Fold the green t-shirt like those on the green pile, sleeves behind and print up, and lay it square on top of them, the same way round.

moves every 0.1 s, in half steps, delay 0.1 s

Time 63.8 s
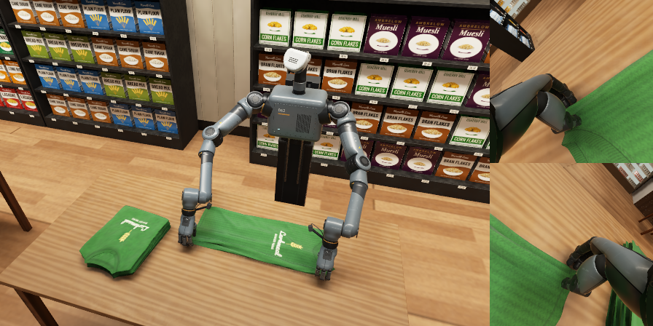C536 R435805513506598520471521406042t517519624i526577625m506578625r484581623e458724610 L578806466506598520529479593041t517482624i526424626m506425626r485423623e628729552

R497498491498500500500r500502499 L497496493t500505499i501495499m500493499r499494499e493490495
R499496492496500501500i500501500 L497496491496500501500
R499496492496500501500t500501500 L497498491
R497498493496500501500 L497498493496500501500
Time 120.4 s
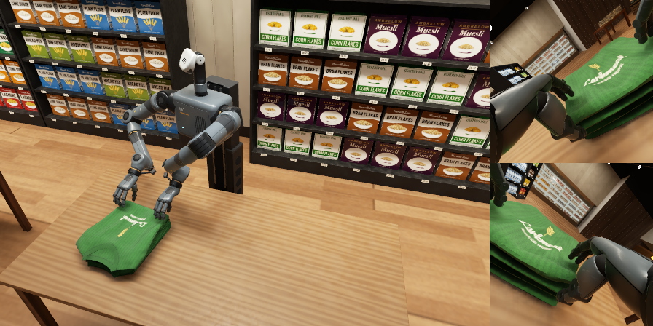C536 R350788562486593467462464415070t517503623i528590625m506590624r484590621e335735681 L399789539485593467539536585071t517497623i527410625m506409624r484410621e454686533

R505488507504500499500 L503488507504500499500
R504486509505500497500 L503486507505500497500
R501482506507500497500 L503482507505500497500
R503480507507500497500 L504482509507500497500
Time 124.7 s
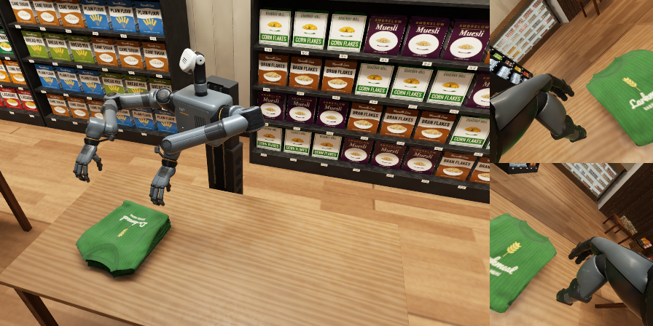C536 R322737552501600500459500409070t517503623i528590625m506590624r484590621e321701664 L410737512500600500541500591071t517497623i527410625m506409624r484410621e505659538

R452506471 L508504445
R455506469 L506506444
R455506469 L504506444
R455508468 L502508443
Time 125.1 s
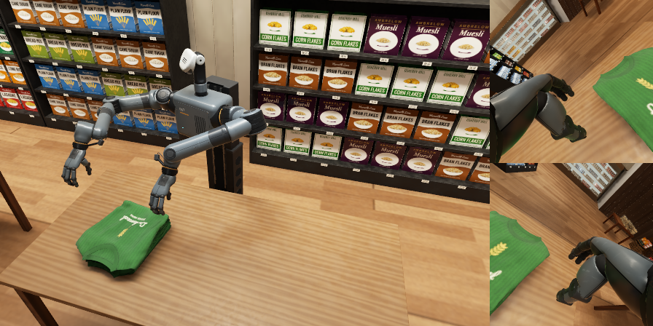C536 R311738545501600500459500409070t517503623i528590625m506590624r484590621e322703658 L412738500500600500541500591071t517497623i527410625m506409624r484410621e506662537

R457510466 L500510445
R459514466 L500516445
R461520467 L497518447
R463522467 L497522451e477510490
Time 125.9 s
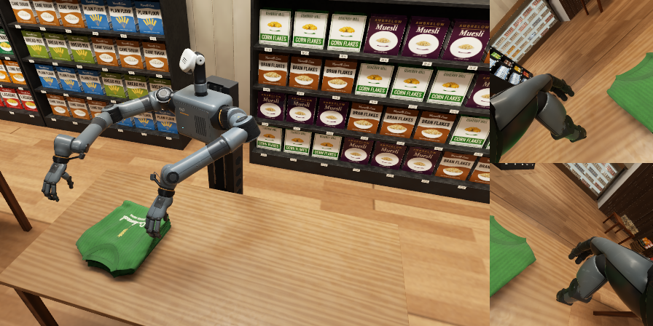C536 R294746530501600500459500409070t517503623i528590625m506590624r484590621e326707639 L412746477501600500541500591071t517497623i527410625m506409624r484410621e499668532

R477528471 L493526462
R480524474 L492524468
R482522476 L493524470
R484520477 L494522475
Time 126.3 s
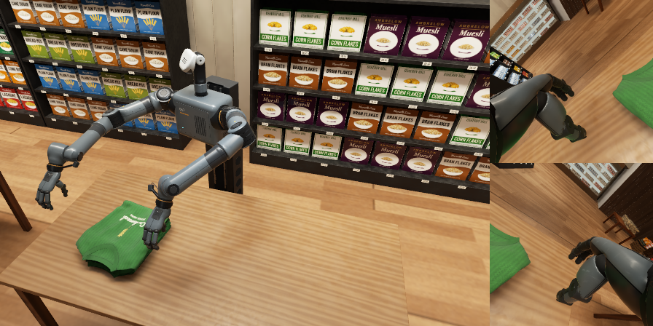C536 R289752523501600500459500409070t517503623i528590625m506590624r484590621e330708630 L410752468501600500541500591071t517497623i527410625m506409624r484410621e494673530

R487518479 L496518479
R494512489 L498510487
L499502496
hold
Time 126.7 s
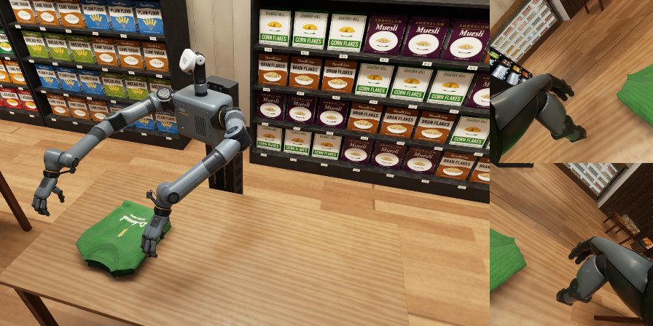C536 R286756519501600500459500409070t517503623i528590625m506590624r484590621e334708623 L409757463501600500541500591071t517497623i527410625m506409624r484410621e490676529

hold
hold
R500500500502500500500
R500504500t500506500i500495500m500495500r500495500 L500506502t500494500i500505500m500505500r501506500
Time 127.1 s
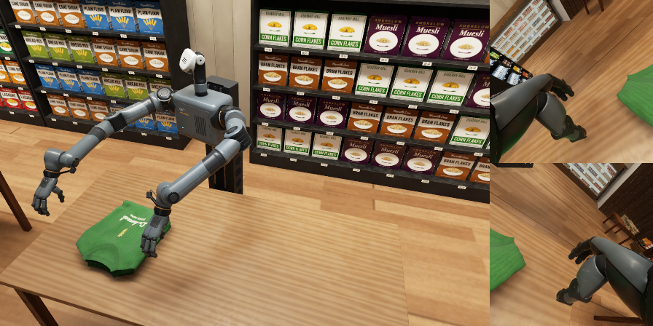C536 R286756519500600499459500409070t517503623i528590625m506590624r484590621e334708623 L409756463500600500541500591071t517497623i527410625m506409624r484410621e490676529

R504514501 L499514504
R506524503t500506500i500495500m500495500r500495500 L497524508t500494500i500505500m500505500
R508530501t500502500i500499500m500499500r500496500 L494530509t500499500i500501500m500501500r500503500
R510534502t500508500i500495500m500498500 L494534509t500492500i500504500m500502500
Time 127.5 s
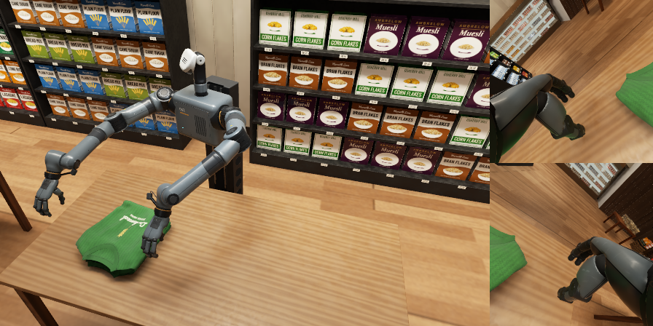C536 R287759519500600500459500409060t517509623i527585625m506586624r484585621e334709623 L409759464500600500541500591061t517491623i527415625m506414624r484416621e490677528

R510538502t500502500i500498500m500498500e500512510 L494538509t500498500i500502500m500502500
R512540502t500506500i500496500 L492542511t500495500i500503500
R512542500t500498500i500501500m500498500 L492542511t500502500i500501500m500502500
R514546501i500501500 L490544512i500501500
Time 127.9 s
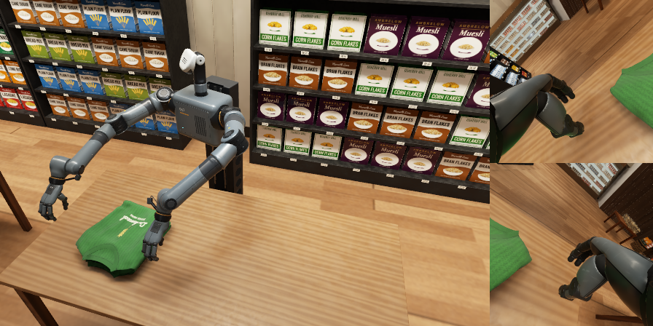C536 R289767520500600500459500409053t517513623i527582625m506584625r484582621e334713624 L407768466500600500541500591054t517487624i527418625m506416624r484417621e487680528

R514548501i500501500 L488546512i500499500e476514498
R516548501 L488548512e474512499
R516548501 L488546512e474520497
R516546501 L487548514
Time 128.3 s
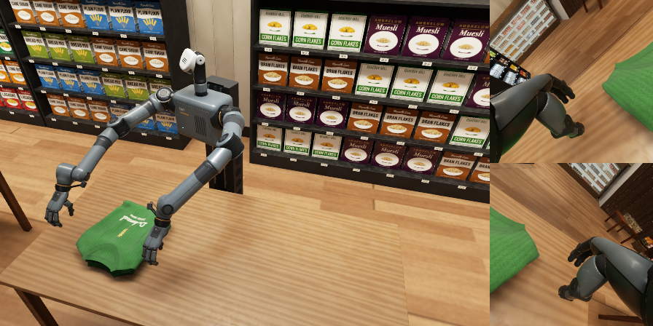C536 R292778520500600501459501409055t517511623i527583625m506583625r484582621e336717624 L405778469500600500541500591055t517489624i527418625m506417624r484417621e482683527

R516544499 L485546514
R517544497 L486542510
R517542497 L486540510
R515538497 L486536510
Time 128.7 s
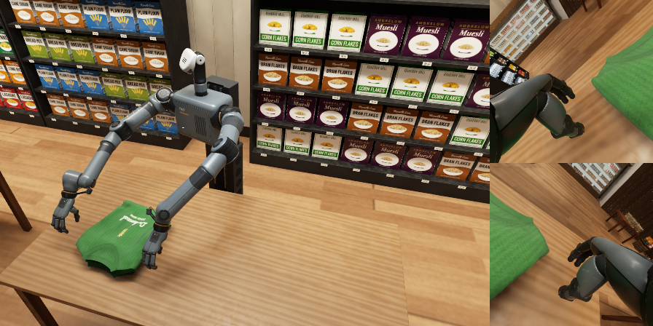C536 R296788520500600500459500409055t517511623i527583625m506582625r484582621e338722624 L402788472500600500541500591055t517489624i527417625m506417624r484417621e477689527

R513532496 L486532510
R513526496 L488528508
R513524496 L488524508
R509518497 L493518505
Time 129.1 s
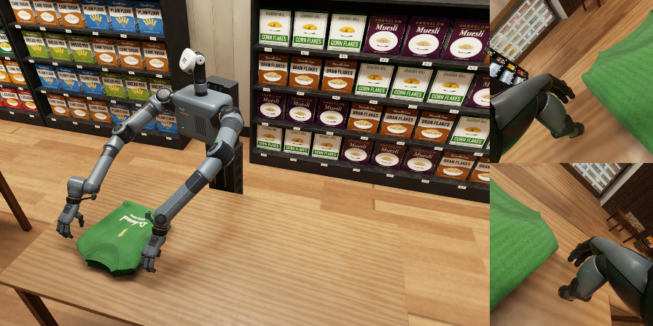C536 R299795519500600500459501409055t517511623i527583625m506582625r484582621e341725622 L399796474500600500541500591055t517489624i527417625m506417624r484417621e472694527

hold
L500500500
hold
hold
hold
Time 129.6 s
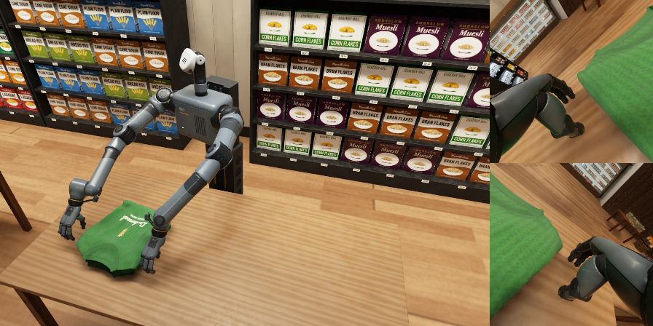C536 R300798519500600500459500409055t517511623i527583625m506582625r484582621e342726621 L398798474500600500541500591055t517489624i527417625m506417624r484417621e471695527

hold
L498498500
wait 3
R507500497 L497500504
R511500494 L493500505
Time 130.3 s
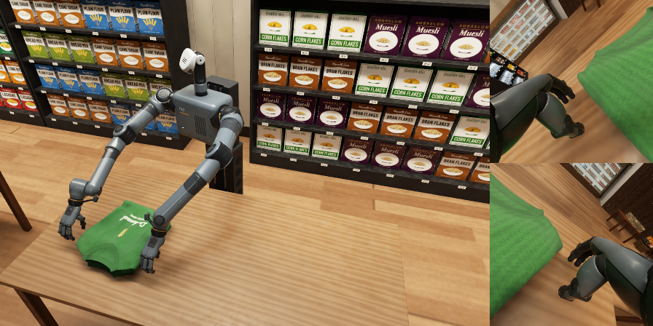C536 R300798519500600500459500409055t517511623i527583625m506582625r484582621e342726621 L397798474500600500541500591055t517489624i527417625m506417624r484417621e471695527

R513500494 L489500506
R515500495 L487498506
R518500493 L484498507
R518498491 L484498507
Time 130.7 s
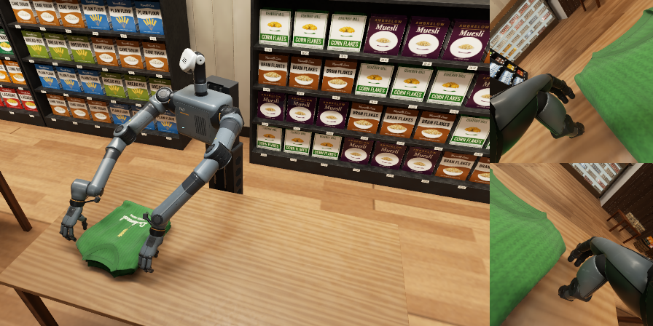C536 R303798517500600500459500409055t517511623i527583625m506582625r484582621e343726621 L395798475500600500541500591055t517489624i527417625m506417624r484417621e469696528

R518498491 L484498507
R518498491 L484498507
R520498491 L484498507
R519496493 L486496508
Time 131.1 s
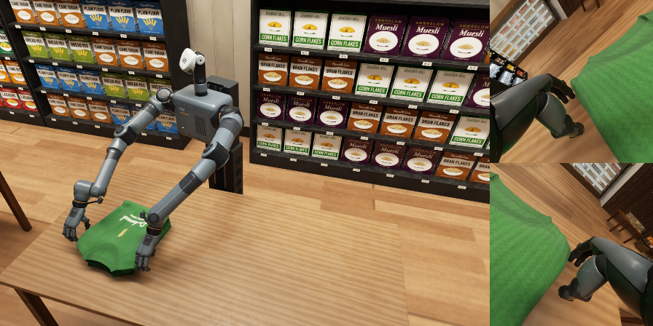C536 R307797515500600500459500409055t517511623i527583625m506582625r484582621e343727620 L391797477500600500542500591055t517489624i527417625m506417624r484417621e467696528

R518496493 L486494508
R516494493 L484494507
R516490493 L487490506
R513486494 L489486506
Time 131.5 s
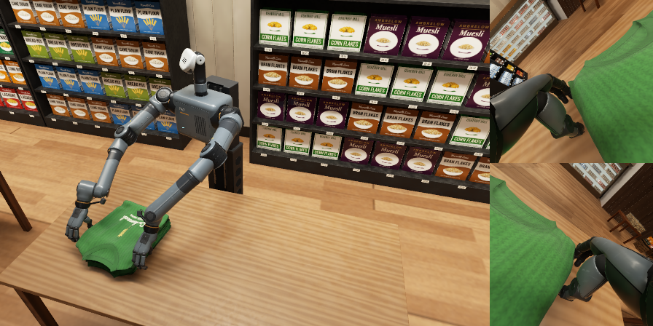C536 R311796514500600500459500409055t517511623i527583625m506582625r484582621e344727620 L388796478500600500541500591055t517489624i527417625m506417624r484417621e465696529

R511486494 L489486506
R511486494e494492501 L489488506
R513490494e494492501 L489490506
R513494496 L489494506
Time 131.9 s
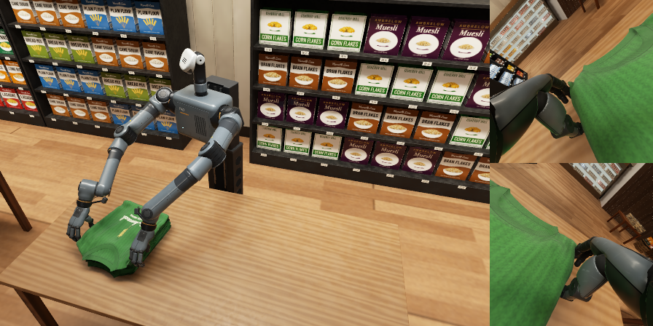C536 R313794512500600500459500409055t517511623i527583625m506582625r484582621e343726620 L386794479500600500541500591055t517489624i527417625m506417624r484417621e464695529

R511494496 L489496506
R509496496 L493496505
R507498497
hold
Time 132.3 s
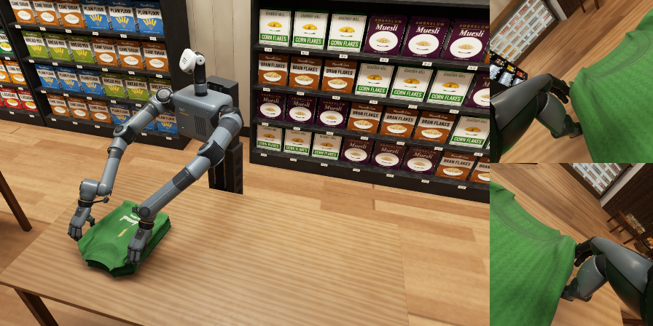C536 R316792511500600500459500409055t517511623i527583625m506582625r484582621e343726620 L383792480500600500541500591055t517489624i527417625m506417624r484417621e462694529

L500500500
hold
hold
R500500500497500495500 L500500500501500504500
R502498500495500493500 L498500500504500509500
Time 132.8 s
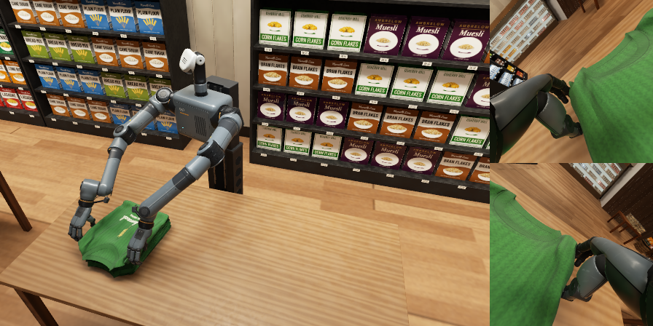C536 R316792511501600500459500409055t517511623i527583625m506582625r484582621e343726620 L383792481500600500541500591055t517489624i527417625m506417624r484417621e462694529

R502498500496500491500 L500500502506500511500
R502498498494500489500 L500500502506500511500
R502500500495500485500 L498498502506500513500
R502502500495500485500 L496498501507500516500
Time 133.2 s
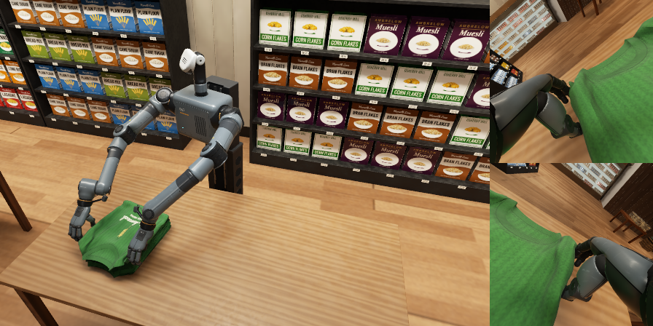C536 R317792511509600496459500409055t517511623i527583625m506582625r484582621e342726621 L383792481492600504541500591055t517489624i527417625m506417624r484417621e465695529

R502500498493500484500 L498500502507500516500
R504498499491500484500 L498500500507500518500
R504498499491500482500 L496498501507500518500
R504500499493500482500 L498500502509500518500
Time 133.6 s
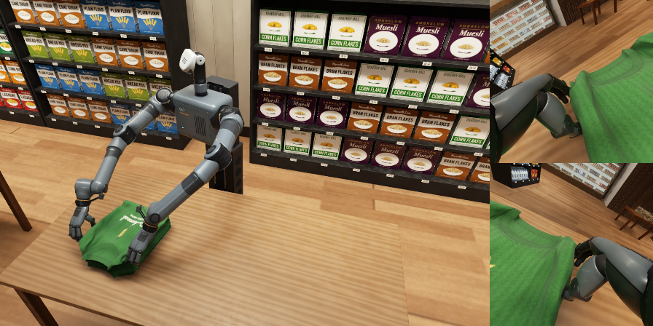C536 R318792511521597490459500409055t517511623i527583625m506582625r484582621e342727622 L381792481479597509541500591055t517489624i527417625m506417624r484417621e470697528

R504500499493500484500 L495500503509500518500
R504500499493500484500 L498500502507500516500
R502500498493500484500 L498498502505500515500
R504500499494500487500 L498500502506500513500
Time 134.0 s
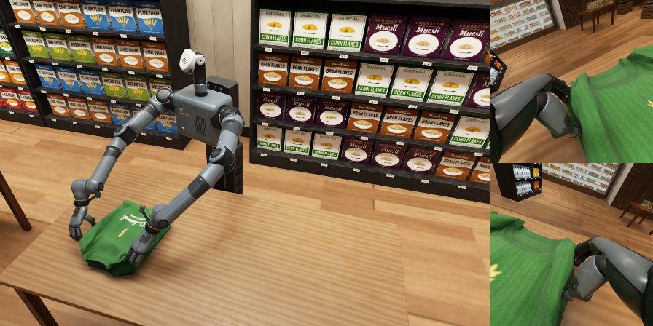C536 R319792510533593485459500409055t517511623i527583625m506582625r484582621e342727622 L380792482468593515541500591055t517489624i527417625m506417624r484417621e474701527

R504500499496500489500 L496500501506500511500
R504500499496500491500 L498500502504500509500
hold
hold
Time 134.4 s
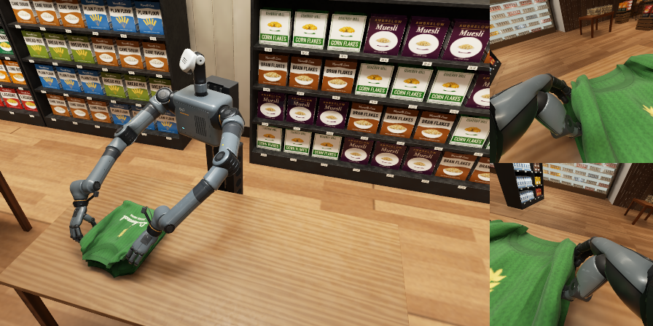C536 R320792509540590482459500409055t517511623i527583625m506582625r484582621e343728621 L379792482461590518541500591055t517489624i527417625m506417624r484417621e478704527

hold
L500500500
R498500502
R493500503 L507500497
R487500506502500502500 L513500494
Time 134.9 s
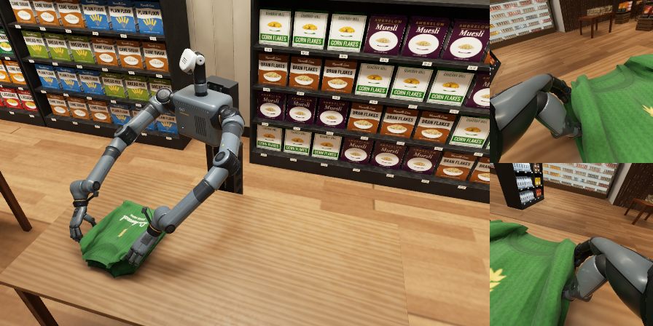C536 R320792510540590482459500409055t517511623i527583625m506582625r484582621e343728621 L379792482461590518541500591055t517489624i527417625m506417624r484417621e478705527

R484498509 L518498493498500498500
R482498511502500502500 L518498491
R480498511502500502500 L520496491498500498500
R478498510502500502500 L522498492499500496500
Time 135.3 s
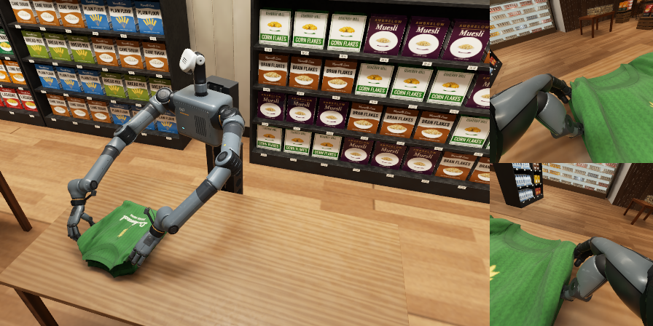C536 R316792511539591483459500409055t517511623i527583625m506582625r484582621e343727621 L383792480462591517541500591055t517489624i527417625m506417624r484417621e480704527

R476498510501500504500 L523498488499500496500
R474496511503500507500 L527498487497500495500
R472492511505500507500 L529494487497500493500
R469490513504500509500 L529490487496500491500
